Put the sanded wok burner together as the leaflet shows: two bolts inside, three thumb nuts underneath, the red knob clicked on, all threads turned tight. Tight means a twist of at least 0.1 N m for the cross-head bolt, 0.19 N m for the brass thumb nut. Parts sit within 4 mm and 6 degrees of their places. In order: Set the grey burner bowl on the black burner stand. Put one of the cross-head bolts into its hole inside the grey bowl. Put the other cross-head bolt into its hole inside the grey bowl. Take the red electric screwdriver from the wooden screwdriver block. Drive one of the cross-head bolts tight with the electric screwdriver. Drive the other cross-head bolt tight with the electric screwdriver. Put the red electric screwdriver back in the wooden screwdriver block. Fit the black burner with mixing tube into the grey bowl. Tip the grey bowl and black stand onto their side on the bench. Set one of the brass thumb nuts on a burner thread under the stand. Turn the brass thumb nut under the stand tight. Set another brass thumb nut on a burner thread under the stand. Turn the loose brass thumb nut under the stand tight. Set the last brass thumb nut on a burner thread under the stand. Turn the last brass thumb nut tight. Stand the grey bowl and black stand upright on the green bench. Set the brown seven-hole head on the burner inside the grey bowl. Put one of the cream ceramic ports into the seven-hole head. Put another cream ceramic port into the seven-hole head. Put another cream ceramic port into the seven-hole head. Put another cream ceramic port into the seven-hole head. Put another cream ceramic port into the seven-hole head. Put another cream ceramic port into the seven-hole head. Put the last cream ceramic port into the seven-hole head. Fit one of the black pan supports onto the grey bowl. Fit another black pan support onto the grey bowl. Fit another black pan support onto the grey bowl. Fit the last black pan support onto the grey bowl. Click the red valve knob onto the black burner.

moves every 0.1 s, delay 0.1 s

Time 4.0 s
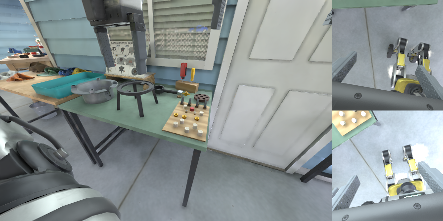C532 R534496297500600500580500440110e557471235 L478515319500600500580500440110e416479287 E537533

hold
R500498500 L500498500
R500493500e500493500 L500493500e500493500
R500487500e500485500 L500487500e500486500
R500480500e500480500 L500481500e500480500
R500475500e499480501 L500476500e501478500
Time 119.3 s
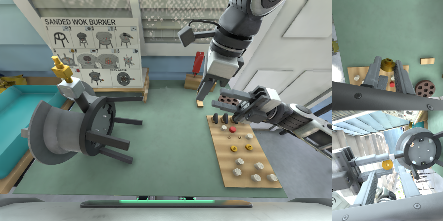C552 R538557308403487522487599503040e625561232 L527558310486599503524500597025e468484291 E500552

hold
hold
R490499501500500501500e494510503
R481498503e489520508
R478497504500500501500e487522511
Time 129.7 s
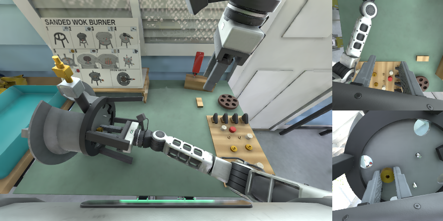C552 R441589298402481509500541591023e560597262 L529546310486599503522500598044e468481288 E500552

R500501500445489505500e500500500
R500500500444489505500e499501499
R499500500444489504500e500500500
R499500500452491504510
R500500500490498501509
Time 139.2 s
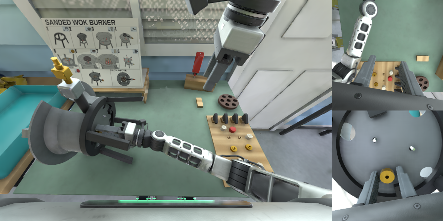C552 R441590298402482509481598492033e560597263 L529546310486599503522500598044e468481288 E500552

R500498500552510495500
R500499500556510495500
R500500500555510495500e491505484
R500500500555511495500
R500500499555511495500e494502491
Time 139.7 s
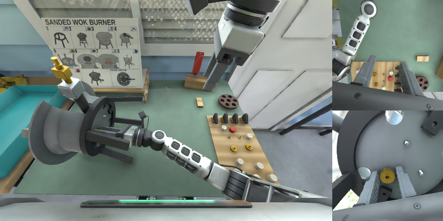C552 R441589298402481509495565576032e556600255 L529546310486599503522500598044e468481288 E500552

R500500499555511495500e498500497
R500500500556511495500e500500501
R500500501556511495500e499500500
R500500500556510495500e500500501
R500500500555511495500e500500500
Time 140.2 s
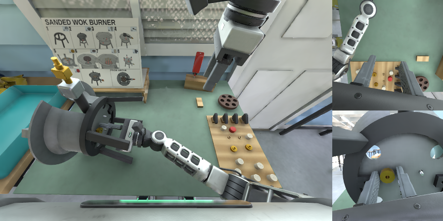C552 R441589298402481509515468594032e555600253 L529546310486599503522500598044e468481288 E500552

R500500500555511495500e500500500
R500500500552510495500e500500501
R500500500533506497500
R500500500513503499500
hold
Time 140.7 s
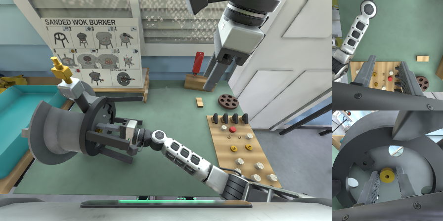C552 R441589298402481508521411539032e555600253 L529546310486599503522500598044e468481288 E500552

hold
R500500500476495502468e506498509
R500500500454491504500
R500501501445489505500e510495516
R500501500445489505500
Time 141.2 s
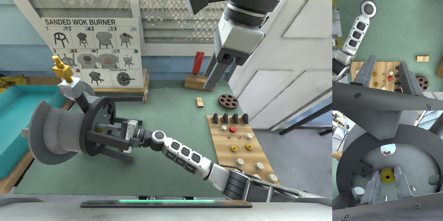C552 R441589298402481509520435574025e556600255 L529546310486599503522500598044e468481288 E500552

R500501500444489505500
R500501500444489505500
R500501500445489505500
R500501500445489504500e504497509
R500501500445489504500e502499503
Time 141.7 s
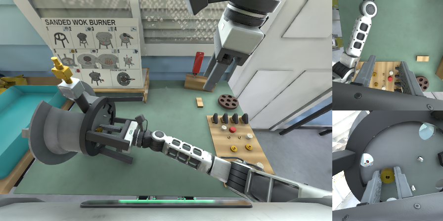C552 R441589298402480509503531595025e560598262 L529546310486599503522500598044e468481288 E500552

R500501500444489505500e500500501
R500500501444489505500e500499501
R500500501444489505500e500500500
R500500501444490505500e500500500
R500501501452491504510e500500499
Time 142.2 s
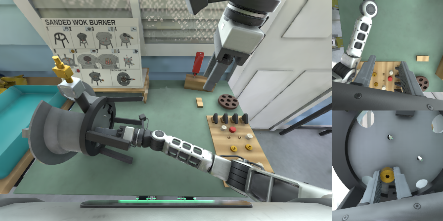C552 R441589298402481508483596521023e560597263 L529546310486599503522500598044e468481288 E500552

R500501501490498501509
R500499500531506498500
R500499499551510496500
R500499499555511495500e492505485
R500499500556511495500
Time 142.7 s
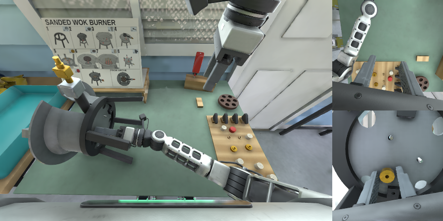C552 R441589298402481509486589543032e558599258 L529546310486599503522500598044e468481288 E500552

R500500500556511495500e492504487
R500500500555511495500e495502492
R500500500555511495500e499501498
R500499500556511495500e500500500
R500500500556511495500e500500500
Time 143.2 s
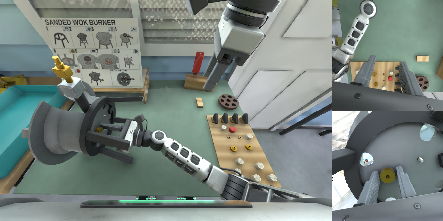C552 R441589298402481509507509599032e555600253 L529546310486599503522500598044e468481288 E500552

R500500500556511495500e500500500
R500500500555511495500e500500500
R500500500555511495500e500500500
R500500500548509495468e500500500
R500500500511502499500e503499505
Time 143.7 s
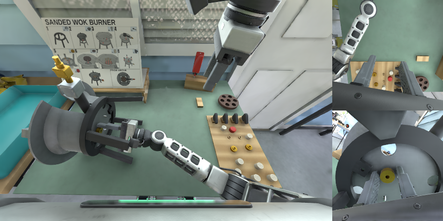C552 R441589298402481509521421557032e555600253 L529546310486599503522500598044e468481288 E500552

R500500500469494503500
R500501500448490505500
R500500500445489505500e509495516
R500501500445489505500
R500501500444489505500
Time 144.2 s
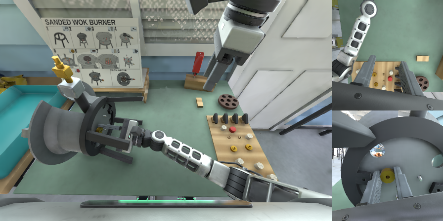C552 R441589298402480509515471594025e558599258 L529546310486599503522500598044e468481288 E500552

R500501500444489504500
R500501500445489504500e504497508
R500501501445489505500e501499502
R500501501444489505500e500500501
R500501501444489505500e500499501
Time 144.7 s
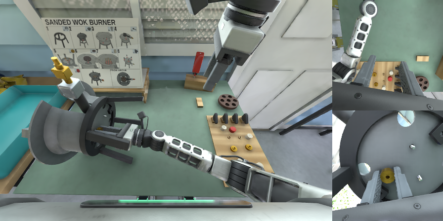C552 R441589298402481509494567574025e560597263 L529546310486599503522500598044e468481288 E500552

R500501500445490505500e500500500
R500501500445490505500e500500500
R500501500452491504510e499501499
R500500500489498501507
R500500500530506497500
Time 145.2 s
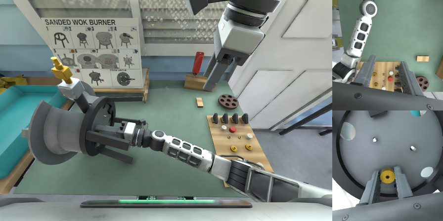C552 R441590298402482509481598492035e560597263 L529546310486599503522500598044e468481288 E500552

R500499500552509496500
R500499500556510495500e491505485
R500500500556511495500
R500499500556511495500e492503487
R500500499555511495500e496502493
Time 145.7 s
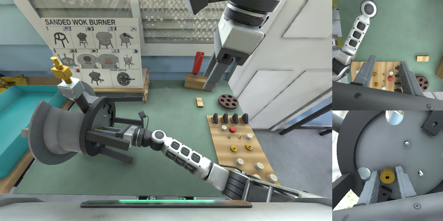C552 R441589298402481509494564576032e556600255 L529546310486599503522500598044e468481288 E500552

R500500500555511495500e499500498
R500500500555511495500e499500499
R500500500556511495500e499500500
R500500500556511495500e500500500
R500500500556511495500e500500501
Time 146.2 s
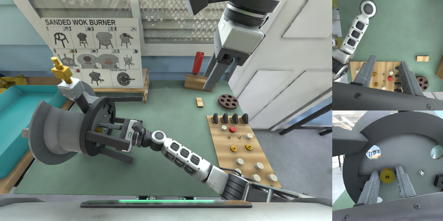C552 R441589298402481509515468594032e555600253 L529546310486599503522500598044e468481288 E500552

R500500500555511495500e500500500
R500500500548509495468e500500500
R500500500510502499500e503499505
R500500500469494503500
R500500500448490505500
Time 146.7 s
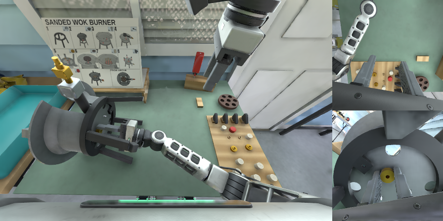C552 R441589298402481509521422559023e555600254 L529546310486599503522500598044e468481288 E500552

R500500500445489505500e508495515
R500501500445489505500
R500501500444489505500e508494516
R500501500444489505500
R500501500445489505500e502498505
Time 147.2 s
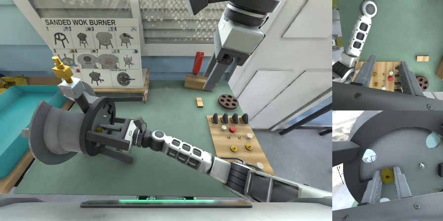C552 R441589298402481509507512599023e559598261 L529546310486599503522500598044e468481288 E500552

R500501500445489505500e500500500
R500501501444489505500e500500500
R500501501444489505500e500500501
R500501501445489505500e499501500
R500501501445489505500e499500500
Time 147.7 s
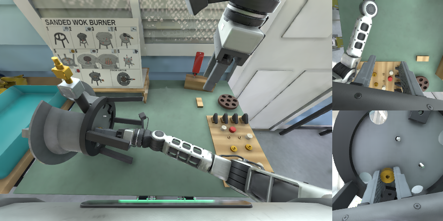C552 R441589298402481509486590540023e560597263 L529546310486599503522500598044e468481288 E500552

R500501501448490504500e500500500
R500501501467494503500
R500501501488498501500
hold
hold
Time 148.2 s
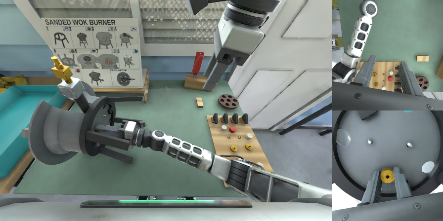C552 R441589298402481509480596481023e560597263 L529546310486599503522500598044e468481288 E500552

R500501501523505498510
R500500501546509496509
R500500500556511495500e493505486
R500499499556511495500
R500499500556511495500
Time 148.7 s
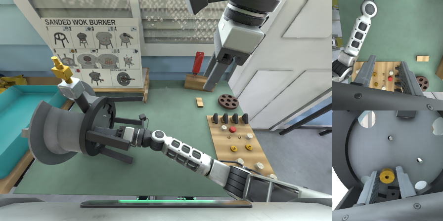C552 R441589298402481509486589543032e558599259 L529546310486599503522500598044e468481288 E500552

R500500500556511494500e492503487
R499500500555511494500e496501494
R500500500555511495500e498501498
R500500500555510495500e499501499
R500500500556511495500e500500500
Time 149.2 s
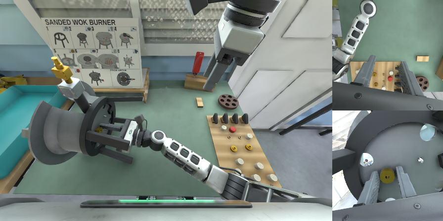C552 R441589298402481509507509599032e555600253 L529546310486599503522500598044e468481288 E500552

R500499500556511495500e500500500
R500500500556511495500e500500500
R500500500556510495500e499500499
R500500500548509496468e500500500
R500500500510502499500
